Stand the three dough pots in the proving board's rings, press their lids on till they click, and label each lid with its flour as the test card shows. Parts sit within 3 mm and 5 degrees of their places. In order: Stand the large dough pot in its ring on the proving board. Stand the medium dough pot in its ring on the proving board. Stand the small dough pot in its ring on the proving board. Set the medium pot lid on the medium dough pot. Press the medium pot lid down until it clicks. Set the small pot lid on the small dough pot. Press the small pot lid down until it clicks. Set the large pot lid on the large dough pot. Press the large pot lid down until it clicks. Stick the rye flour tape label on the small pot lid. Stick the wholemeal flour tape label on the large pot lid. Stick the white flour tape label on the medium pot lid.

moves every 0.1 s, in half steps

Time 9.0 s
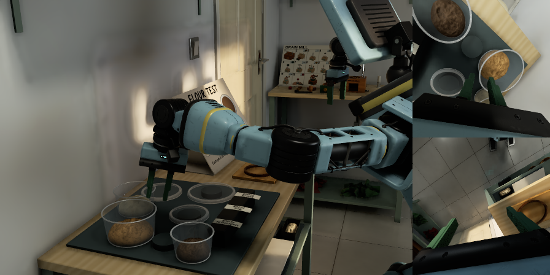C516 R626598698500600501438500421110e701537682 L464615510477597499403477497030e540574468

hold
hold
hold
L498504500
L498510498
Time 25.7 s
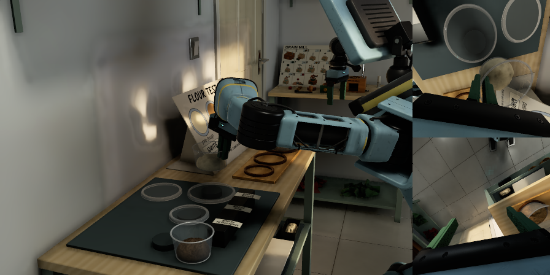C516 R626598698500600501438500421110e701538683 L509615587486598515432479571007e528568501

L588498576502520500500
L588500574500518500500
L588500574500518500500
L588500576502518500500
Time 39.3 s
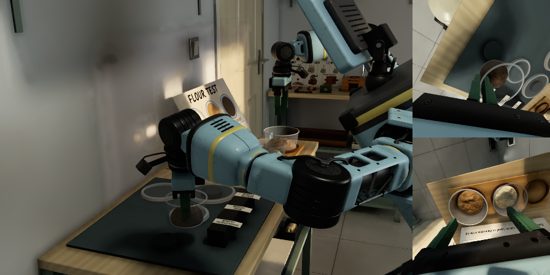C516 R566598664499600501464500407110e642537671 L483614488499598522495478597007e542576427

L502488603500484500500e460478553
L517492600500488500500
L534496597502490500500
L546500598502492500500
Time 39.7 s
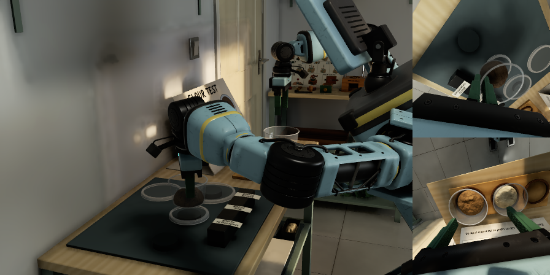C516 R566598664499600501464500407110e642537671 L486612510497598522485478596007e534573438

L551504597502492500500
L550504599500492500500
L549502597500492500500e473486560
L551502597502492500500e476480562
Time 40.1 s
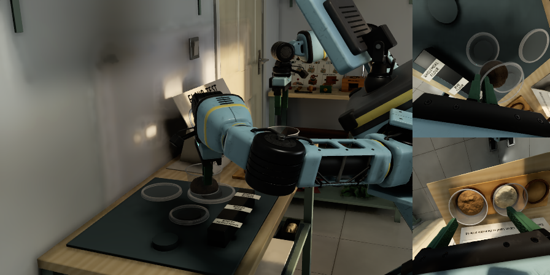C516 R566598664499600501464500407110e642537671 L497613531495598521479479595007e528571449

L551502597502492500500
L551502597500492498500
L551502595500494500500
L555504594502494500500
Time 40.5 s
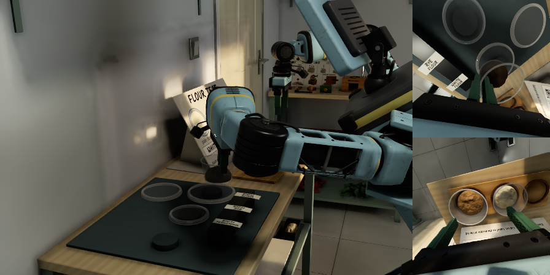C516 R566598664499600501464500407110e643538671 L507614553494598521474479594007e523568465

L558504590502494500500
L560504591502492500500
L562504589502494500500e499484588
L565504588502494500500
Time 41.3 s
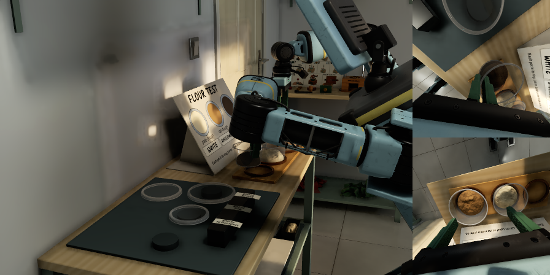C516 R566598664499600501464500407110e642537671 L534616592492598520464478591007e525564504

L551512568502496500500
L540518554502496500500
L524520532
L513522517
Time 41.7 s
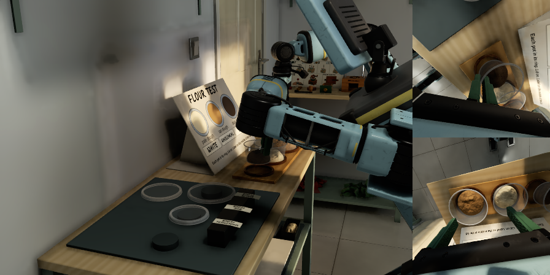C516 R566598664499600501464500407110e642537671 L543620604491597520462478590007e529565517

L503516505e503500507
L500510502
L500504500
hold
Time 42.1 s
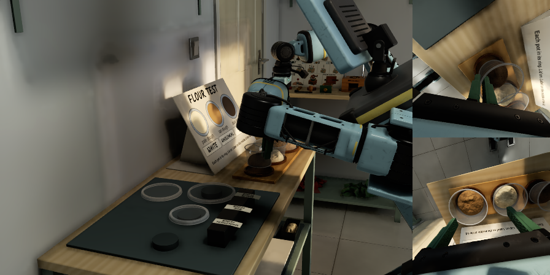C516 R566598664499600501464500407110e642537671 L543622604491597521462477590007e529565518

hold
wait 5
L498502500
L498504500
L500510500
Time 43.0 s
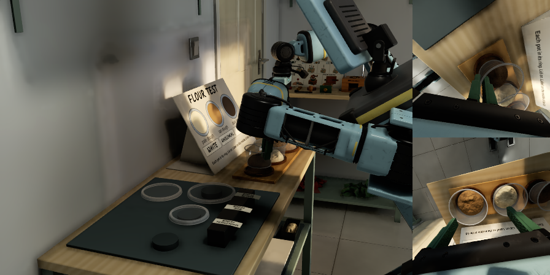C516 R566598664499600501464500407110e642537671 L543623604491597521462477590007e529566518

L500514500
L500518500
L500520498
L500516498
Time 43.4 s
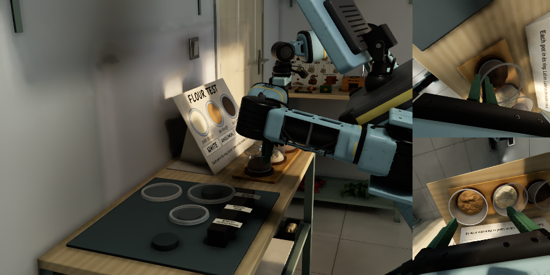C516 R566598664499600501464500407110e642537671 L543627604491597521462477590007e529568518

L500512500
L500508500
L500506500500500500515
hold
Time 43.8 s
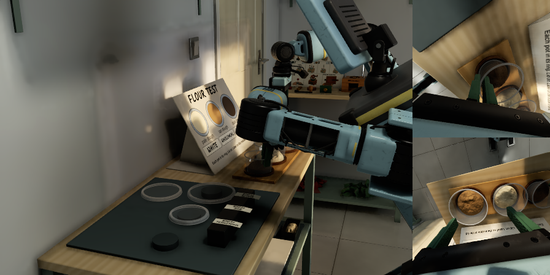C516 R566598664499600501464500407110e642537671 L543629604491597521462477590014e528569518

hold
hold
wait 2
L500494498
L501486496
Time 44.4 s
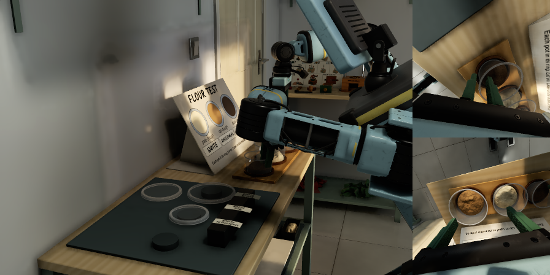C516 R566598664499600501464500407110e642537671 L543628604491597521462477590022e528569518

L501472494
L504460493
L505446489
L505440487
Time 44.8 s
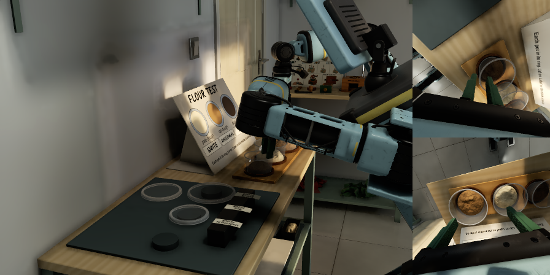C516 R566598664499600501464500407110e642537671 L544618602491597521462477590022e528564516

L505444489
L504454491
L504466493
L501480496
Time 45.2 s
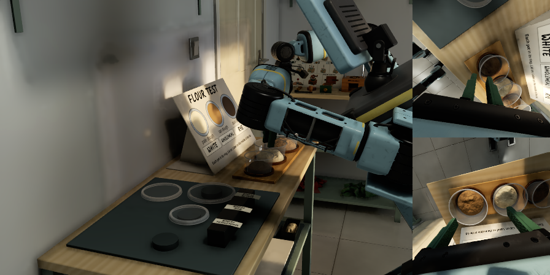C516 R566598664499600501464500407110e642537671 L545610600491597521462477590022e529559514

L500492498
hold
hold
hold
B501502500
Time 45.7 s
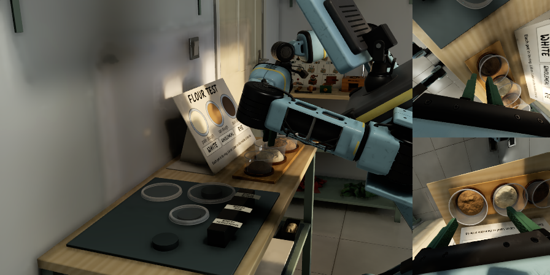C516 R566598664499600501464500407110e642537671 L545609600491597521462477590022e529559514

B505507500
B510514500
B515521500
B520528500
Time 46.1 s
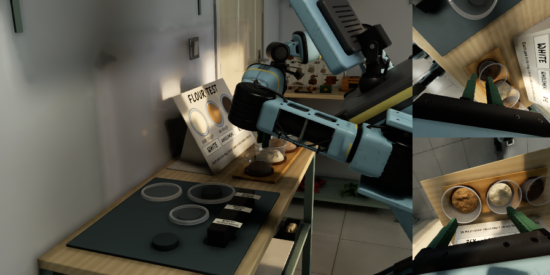C516 R559598659499600501464500407110e637537667 L538609595491597521462477590022e524559510

B522532501
B523533501
B523532500
B521529500
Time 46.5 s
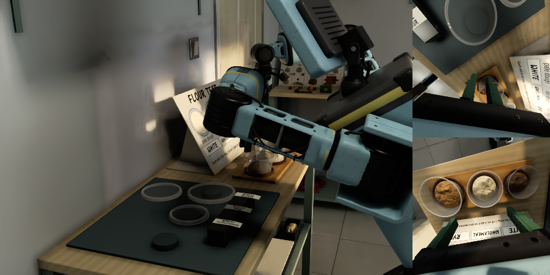C516 R544598649499600501464500407110e623537658 L523609586491597521462477590022e510559501

B518525500
B514520501
B509513500
hold
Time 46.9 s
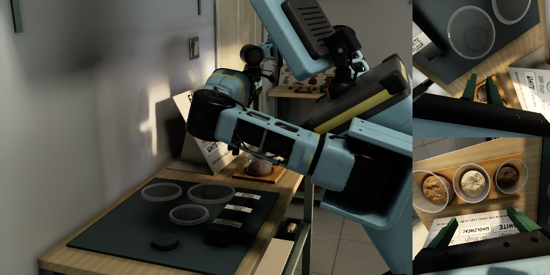C516 R536598644500600501464501407110e613537652 L515609580491597521462477589022e500559495

hold
L503498503
hold
hold
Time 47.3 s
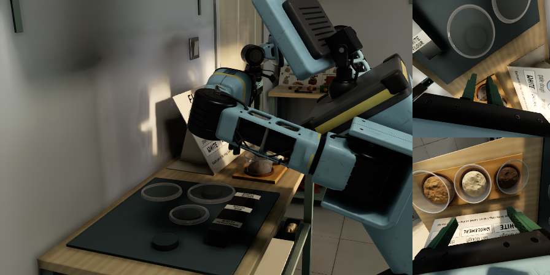C516 R537598645499600501464500407110e614537652 L516609581491597521462477590022e501559495

hold
hold
hold
L494500490500498500500
L488498479498494498500
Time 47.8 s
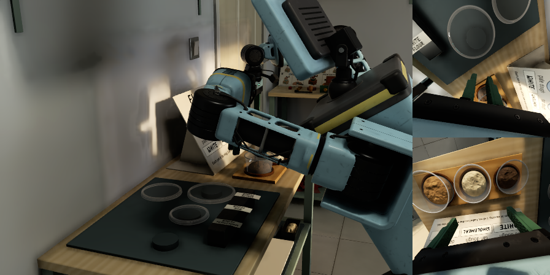C516 R537598645499600501464500407110e614537652 L516609580491597521461477589022e500559494

L476494460497486495500
L465492443497480495500
L453492424495476493500
L448492411493472492500
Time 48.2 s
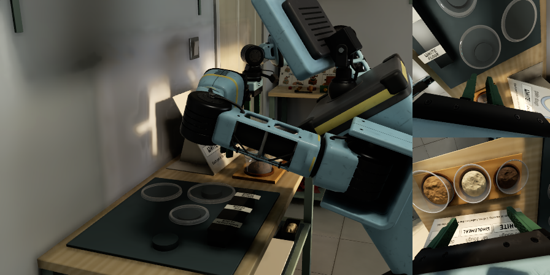C516 R537598645499600501464500407110e614537652 L508607568492598517449481584022e497559483

L446490408493470492500
L444490408493468492500
L444490408492468492500
L444490408492468492500
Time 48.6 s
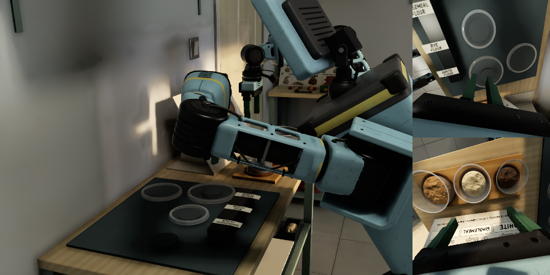C516 R537598645499600501464500407110e614537652 L497605548495599511430488570022e494559465

L446490408492470492500e504496425
L444490408491468494500
L444488408493468496500
L448490411493470496500
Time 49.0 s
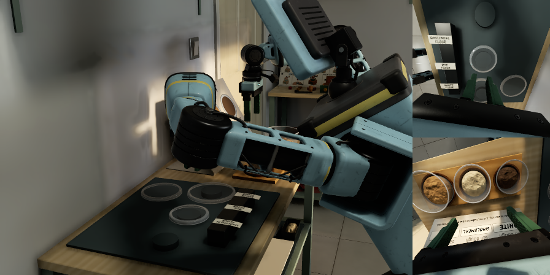C516 R537598645499600501464500407110e614537652 L485603528497600505415495552022e496559449

L452490420493474496500
L459492434493478496500
L471494453495484497500
L484498472
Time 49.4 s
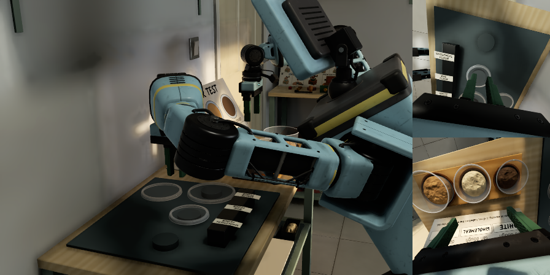C516 R537598645499600501464500407110e613537652 L477601514500600501407500538022e498560440

L492498488498496500500
hold
L500500500
hold
hold
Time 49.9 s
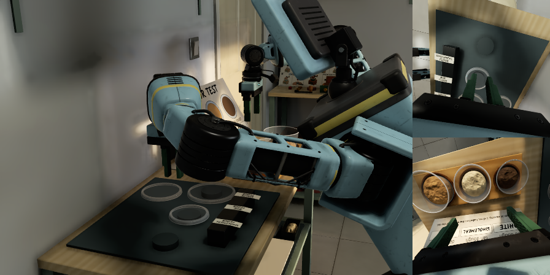C516 R537598645499600501464500407110e613537652 L476601512500600500407500536022e498560439

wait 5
R502498500
R503496503500502502500
R507494506498506502500
R510492508497508503500
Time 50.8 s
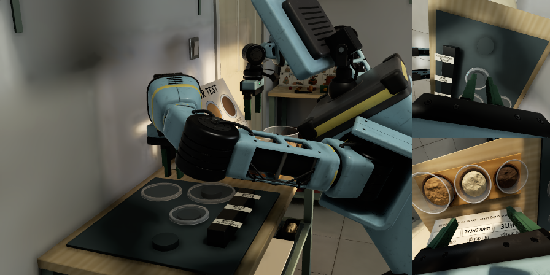C516 R538597645498600500462499408110e615537652 L476601512500600500407500536022e498560439

R514488509495508503500
R516486510495510503500
R518484512495512505500e530504502
R522484513492514507500e536506502
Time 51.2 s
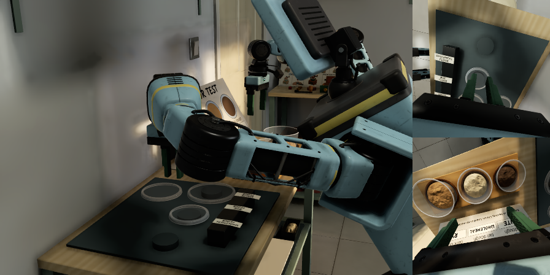C516 R542594648494600496455494411110e620539653 L476601512500600500407500536022e498560439

R524482511490514506500
R527482510490516506500
R527482510488516508500
R527484508486516507500e543522507
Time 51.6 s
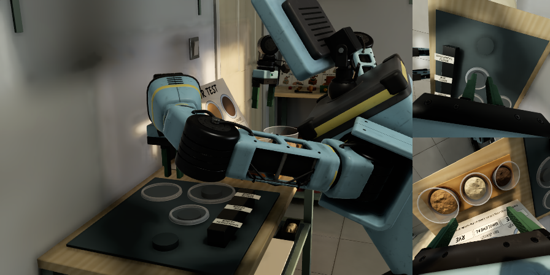C516 R547590650488599488445484418110e629543655 L476601512500600500407500536022e498560439

R529484508484516509500e544524505
R528484504484516509500e544530505
R529486500482516508500e541540509
R525486497479514510500e539542508
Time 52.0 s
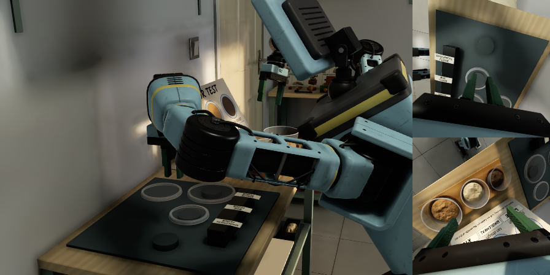C516 R553587651479595477438469428110e639550656 L476601512500600500407500536022e498560439

R524488495479512510500e535548510
R520490492477510509500e528552510
R517492489477506511500e525556509
R513494486479502512500e518560510
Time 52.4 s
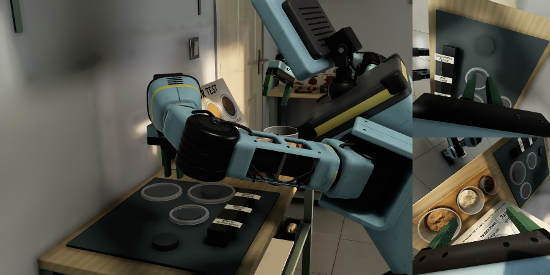C516 R558585649470588464437453438110e645561659 L476601512500600500407500536022e498560439

R509496486481496510500e510558510
R505500485481492512500e500554510
R499502484483488513500e498558510
R494502482488482516500e485556513
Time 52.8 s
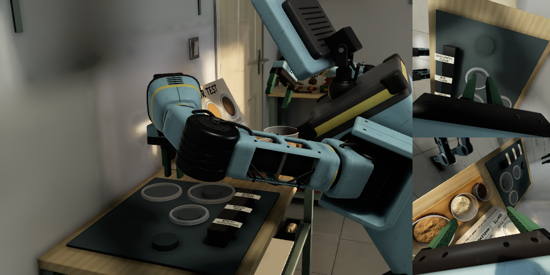C516 R558584645465579450446440441110e646574661 L476601512500600500407500536022e498560439

R490506481492476517500e479552510
R484508478494474517500e471548510 Le500502500
R478506477498470518500e463544510 Le502494498
R475502474500468520500e455536511
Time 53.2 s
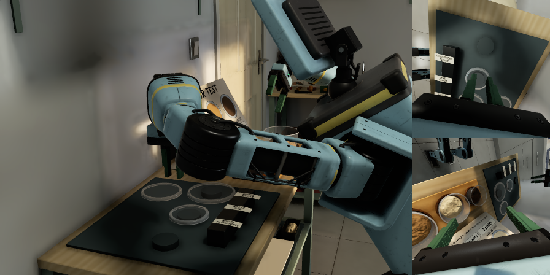C516 R554585641466573441468432434110e640584663 L476601512500600500407500536022e498560439

R472502469502466521500e455530509
R469500465504464521500e445524509
R468494460506462520500e439520507
R468492458508462520500e440510505
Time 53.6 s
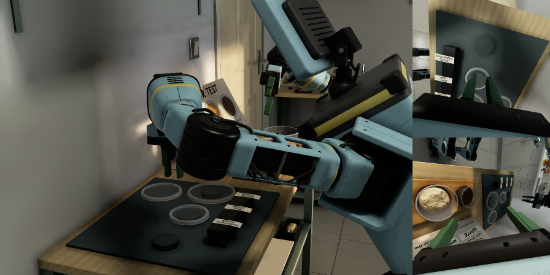C516 R548585633473571435498432427110e628590665 L476601512500600500407500536022e498559439

R467490456510462521500e442500504
R467486456512462519500e436492502
R469484454515462518500e434486500
R471482453517462518500e439482497
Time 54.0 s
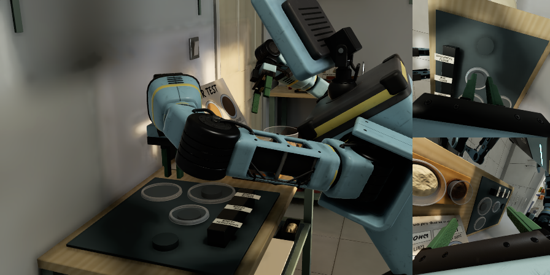C516 R541582623481574435528441424110e614589665 L476601512500600500407500536022e498560439

R473482453517462518500e440474495
R475482454519462518500e444468494
R477482456519464516500e445460490
R480480459521464515500e453458490
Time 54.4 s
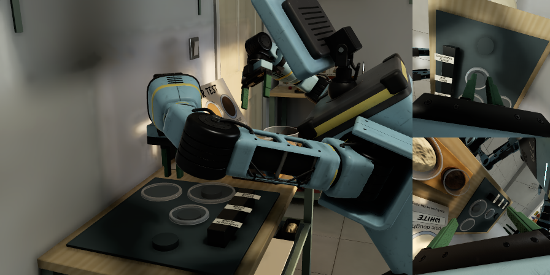C516 R536578614489581442556457429110e602582664 L476601512500600500407500536022e498559439

R484482462522466513500e456454486 Le500502500
R485484464522468513500e458456487
R485480466522470513500e465450484 Le500498500
R488484469522472511500e471452483
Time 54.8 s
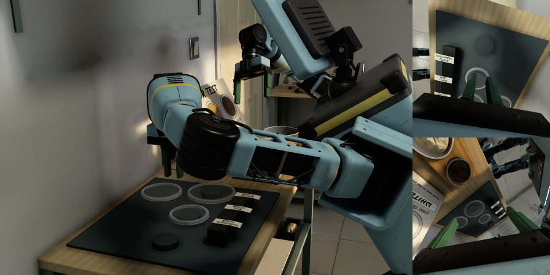C516 R533574606493589454575474439110e593572660 L476601512500600500407500536022e498559439

R491484474523474509500e473452482
R493484478521476507500e476452480
R494486480521478507500e483454482
R496488483519480506500e485460482
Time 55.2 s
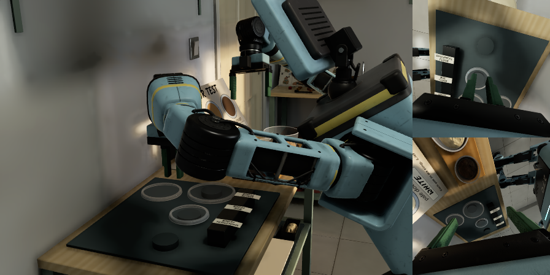C516 R532571601495595468586487450110e588562656 L476601512500600500407500536022e498560439

R495486485517482506500e489462483
R496488489518486504500e489466483
R498490489516488503500e491468484
R498490491514488503500e495468485
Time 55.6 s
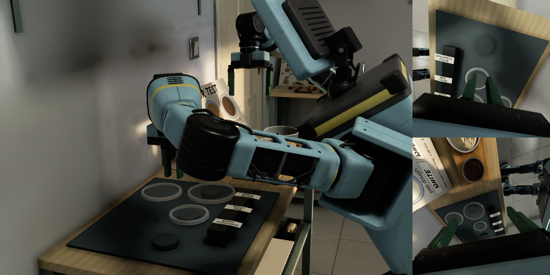C516 R531569599495598479591495458110e586554653 L476601512500600500407500536022e498560439

R497492493512490503500e497474487
R499494496510492502500e498480489
R499494496508494502500
R498494498506496501500
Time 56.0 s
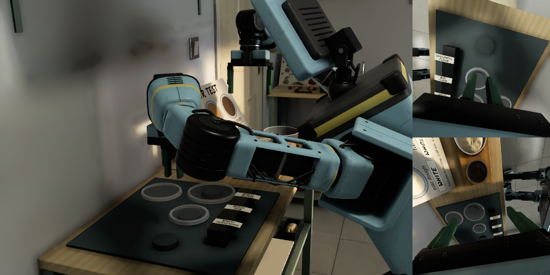C516 R531567598495599486593499463110e585549650 L476601512500600500407500536022e498560439

hold
R500500500502498500500
hold
R500500500500500500500
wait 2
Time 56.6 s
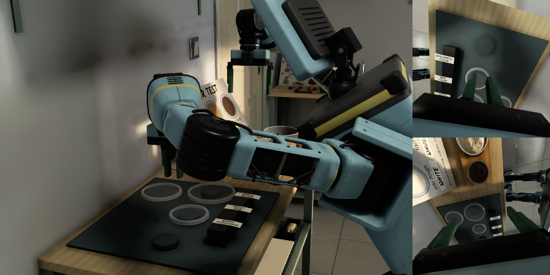C516 R531567598495599487593500464110e584549650 L476601512500600500407500536022e498560439

R496504499 L499502504
R488512499e497498497 L496504509502500500526
R470526498 L489510522
R452540494500500500494 L484514535502500498540
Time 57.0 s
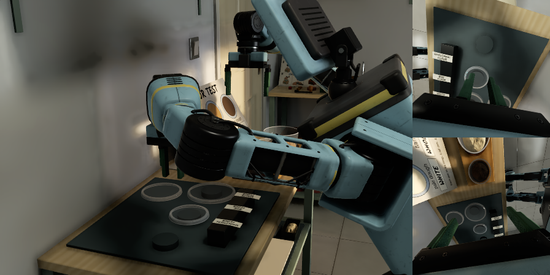C516 R528570597495599487593500464110e583549649 L475602514500600501407500536037e497560441

R436556492 L477520548504500499538
R424566494500500500490 L473524558504500499536
R418568492e448524476 L472526562504500499500
R416570492500500502493e450524475 L472526563504500499500
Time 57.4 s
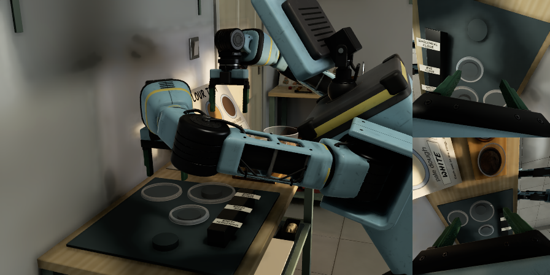C516 R512583596496599487593499464094e573555645 L469607526502600503407500536088e494562452

R416572492500500502500e447528470 L470528563506500499500
R416572492e446532466 L472528563506500499500
R414570490e443532459 L472526563506500499500
R416570490e444532455 L472524563506500499500
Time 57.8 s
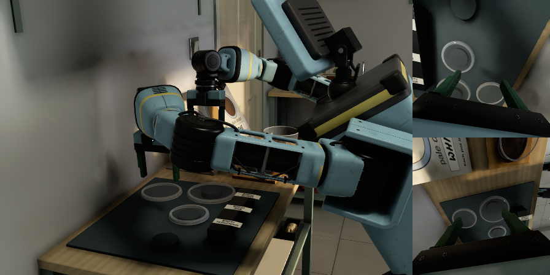C516 R494598594496599487593499464087e561561637 L463613539503600507407500536088e493566465

R416572492e447536452 L470526561504500499500
R416572492e445534443 L470526563504500499500
R418572492 L472528562504500499500
R422570493 L473528558506500499500
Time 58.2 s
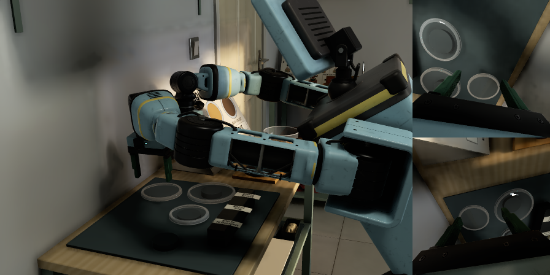C516 R476613592496599487593499464087e550569625 L457619553505599510407501536088e493570480

R436568492 L479534549
R452566494 L484542535
R472560496 L491546523502498500500
R486550497 L495544511
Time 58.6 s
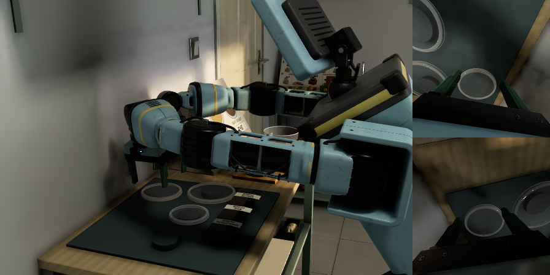C516 R465627591495599487593499464087e543577614 L453627561505599513407500536088e496575491

R496536499 L500536502
R498524500 L500524500
R500514500 L500512500
hold
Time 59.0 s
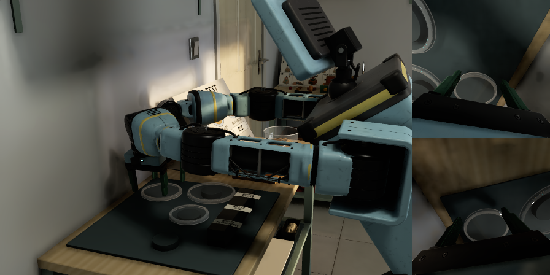C516 R464633591495599487593500464087e543581613 L453633561505599513406500535088e495578491

hold
hold
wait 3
R502500502 L500504500
R503504503 L502508500
